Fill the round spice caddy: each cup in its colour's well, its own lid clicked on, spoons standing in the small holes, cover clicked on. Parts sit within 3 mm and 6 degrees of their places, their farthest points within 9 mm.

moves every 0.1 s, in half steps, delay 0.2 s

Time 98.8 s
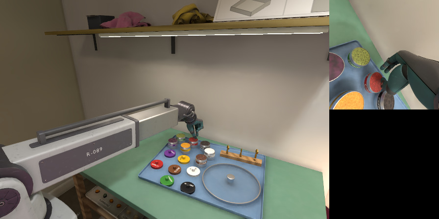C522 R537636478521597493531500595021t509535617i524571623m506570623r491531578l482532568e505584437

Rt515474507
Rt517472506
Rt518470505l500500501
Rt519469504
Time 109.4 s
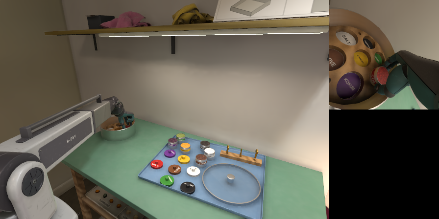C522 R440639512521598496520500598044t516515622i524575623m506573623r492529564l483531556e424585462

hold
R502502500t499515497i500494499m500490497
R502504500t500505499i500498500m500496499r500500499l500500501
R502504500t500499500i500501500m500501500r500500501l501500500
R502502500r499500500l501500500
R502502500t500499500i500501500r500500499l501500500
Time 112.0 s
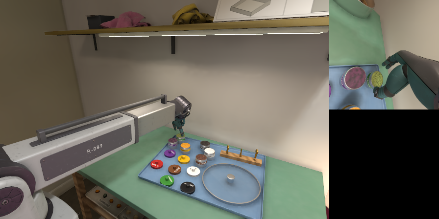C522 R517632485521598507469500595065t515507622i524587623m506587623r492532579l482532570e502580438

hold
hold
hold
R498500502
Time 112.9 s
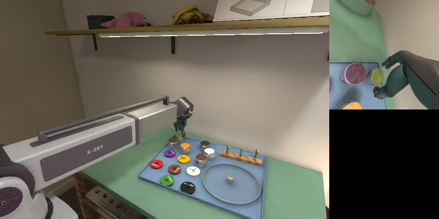C522 R518632485521598507469500595065t515507622i524587623m506587623r492532579l482532570e503581438

R499536506t500510500i500491500m500490500
R500526502t500510500i500490500m500489500
R500514500t500498500i500490500m500494500
R500506502t500493500i500499500m500499500
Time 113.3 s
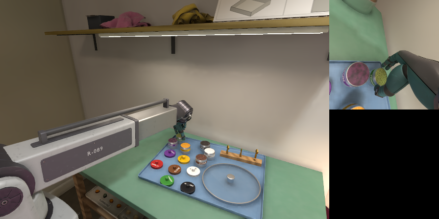C522 R518638486521598507469500595053t515513622i524581623m506581623r492532579l482532570e503585439

Rt501503499i499499500m500496499r500499498l500500499
Rt501512498i499495499m500493498r500499496l501499497
Rt501521496i499489499m500487497l502499496
Rr500499496l502499496
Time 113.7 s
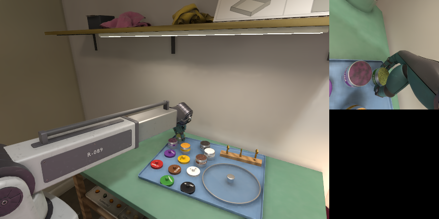C522 R517640486521598507469500595050t515511622i524576623m506576623r492532578l482532570e503587439

R500496500t501519496i499489498m499487496r500499496l502499496
R500480500r500499496l501499496
R495464503m499488497r500499496l501499496
R468450519498498500500i499491499r500499496l501499496
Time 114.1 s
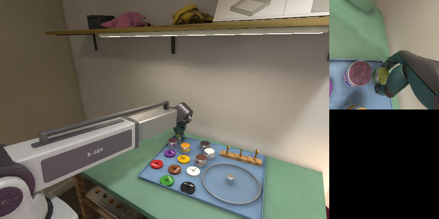C522 R517639486521598507469500595045t515514622i524574623m506574623r492530574l483531565e503587439

R437444536498494500500r500499496
R410450549500486500500r500499496l500500498
R395464556500480500500i499490499r500499496
R390474560500476500500
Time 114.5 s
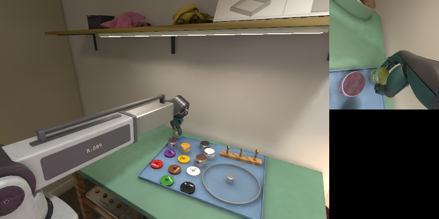C522 R511630489521598507467500595045t515514622i524574623m506574623r492529570l484530560e498579442

R388480561500476500500t500519496r500500496l500501499
R390482562502476502500
R388482561502476502500
R390482560500476502500
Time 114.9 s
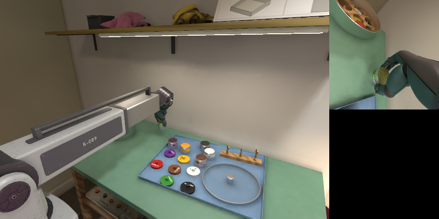C522 R492624500520598509455501589045t515514622i524574623m506574623r492528567l483530559e482573453

R388484561500476500500r500501497l501501500
R390484562500478500500
R388484561502478502500
R392488558502478502500
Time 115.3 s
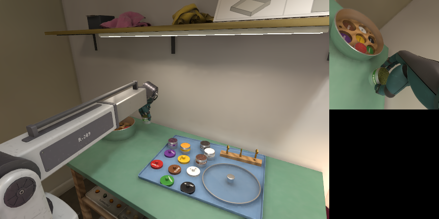C522 R465620514518598513439501579045t515514622i524574623m506574623r492529565l483531557e467570465

R399496555500480502500
R426510542500488500500
R455518525502494500500
R482514509
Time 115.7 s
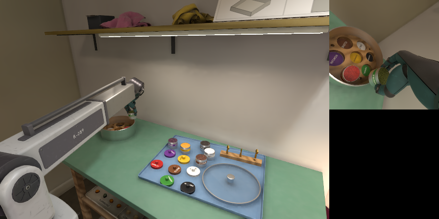C522 R443618526515598515427501569045t515514622i524574623m506574623r493529564l483531556e451568479

R495506503
R502502500500500502500
hold
hold
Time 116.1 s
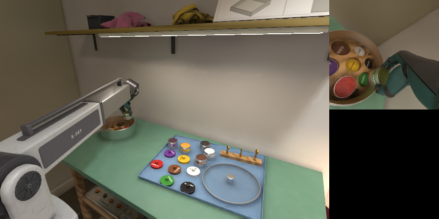C522 R436621530515597516426500567045t515514622i524574623m506574623r493529564l483531556e446571482

hold
hold
R504498499
hold
R504498499
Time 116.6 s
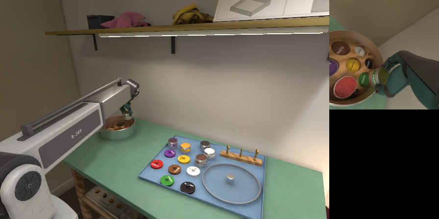C522 R436621530514598516426500567045t515514622i524574623m506574623r493529564l483531556e446571482

hold
hold
hold
R498522500
R496544499
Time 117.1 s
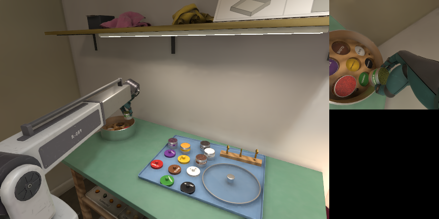C522 R437621530514598516426500567045t515514622i524574623m506574623r493529564l483531556e447571482

R496556499
R500554500
R502542498
R502528500
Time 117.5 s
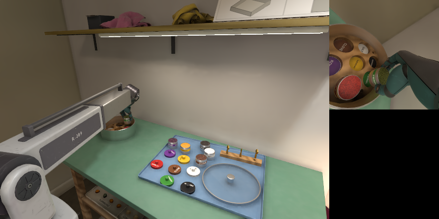C522 R436630530514598516426500567045t515514622i524574623m506574623r493529564l483531556e446577482

R502518500
R502516500
R502516498
R502516498
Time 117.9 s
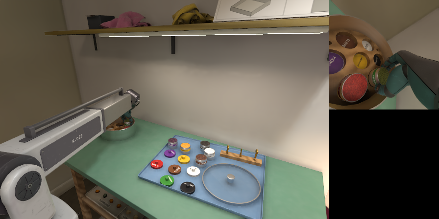C522 R436635530514598516426500567045t515514622i524574623m506574623r493529564l483531556e446583482

R502510500
hold
R500500500
hold
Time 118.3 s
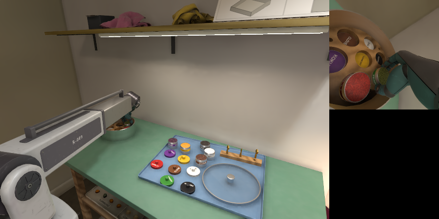C522 R436639530514598516426500567045t515514622i524574623m506574623r493529564l483531556e446586482

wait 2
R502500500t500510498i499495499m501494498r500500499
R502502500t501500500i500501500m500501500r500501500l501500500
R502504500t500499500r499500500l499500500
Rr500500499l499500500
R502502498t499499500i500501500m499500500r500500499l500500501
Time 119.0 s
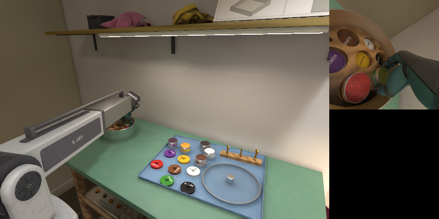C522 R436639530514598516426500567046t515514622i524575623m506576623r493529564l483531556e446586482

R502498498t500499500m500501500l501500500
R502476500t500495500i500505500m500505500r500500501l501500501
R504446499t500493499i500510499m501510499r499499505l500501504
R514414488i500510500m501510500r499499507l500500507
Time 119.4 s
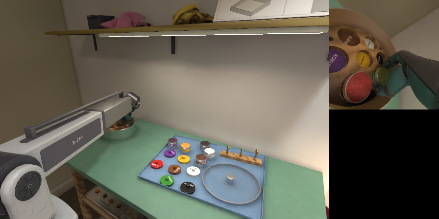C522 R436639529514598516426500567049t515512622i524576623m505577624r493529564l483531556e446587482

R531396475498496500500t500498500r499501509l500500510
R559410454496490501500t500501500m500502500r499502507l500500505
R584440436493482505500t500502501r500502505l500501507
R603476423491478505500t500502500r500501503l500501505
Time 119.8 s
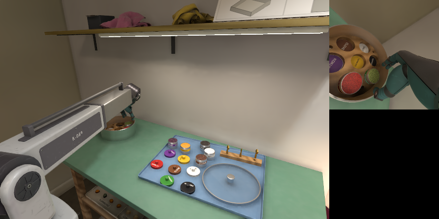C522 R439624527515598516425500566066t515506622i524587623m506587623r492529571l483531563e449573480

R608502420489476504500r500501503
R608522418489476504500
R606530419489476506500l500501502
R608534418489474506500
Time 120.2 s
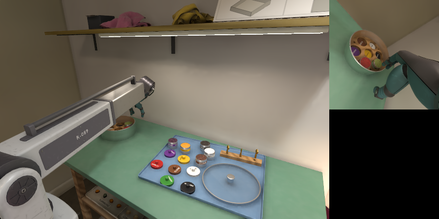C522 R458616512510599513416501555064t515508622i524587623m506587623r492531578l482532569e468566471

R606534419489474504500
R606534419489476504500l500500501
R606534419489476504500
R603534421489476504500
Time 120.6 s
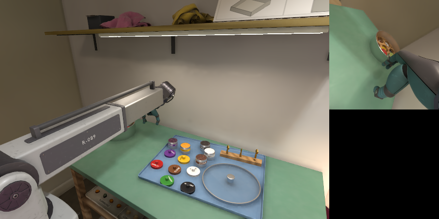C522 R479622495504600508408501539064t515508622i524587623m506587623r491531579l482533570e491571463

R596534428489480502500
R575532442492486501500
R552526460
R526516480
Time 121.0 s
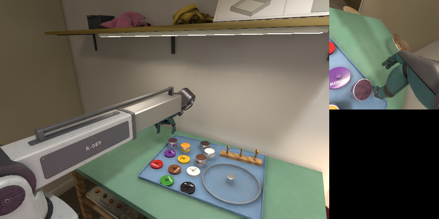C522 R499629478501600502403500524064t515508622i524587623m506587623r491532579l482532570e511577456

hold
hold
hold
hold
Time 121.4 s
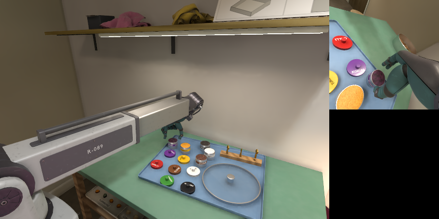C522 R506632473500600500402500521064t515508622i524587623m506587623r491532579l482532570e517580452

hold
R500500502
R498502502
hold
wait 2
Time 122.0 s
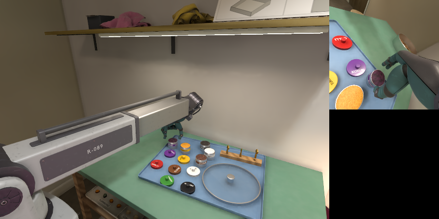C522 R506632473501600500402501521064t515508622i524587623m506587623r491532579l482532570e517580453

R502516500t500503500m500496500
R502534500t500507500i500496500m500493500
R502536500t500510500i500493500m500490500
R500526500t500510500i500491500m500489500
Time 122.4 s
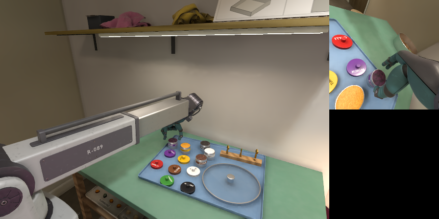C522 R506635473501600500402501521061t515510622i524587623m506585623r491532579l482532570e517581453

R500514500t500497500i500491500m500494500
Rt500493500i500491500m500499500
Rt500499499i500503500m500497499
Rt501509499i499501500m500494499r500499496l501500498
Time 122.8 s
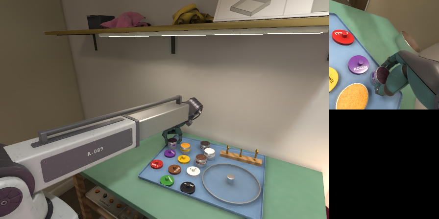C522 R506639473501600500402500521047t515515622i524578623m506577624r491531579l482532570e517586453

Rt501520497i499495499m500488497l501499496
Rt501520497i499491499m500488497r500499496l502499496
R500496502t501519496i499491499m500486496r500499496l501499496
R500480502m500485496r500499496l501499496
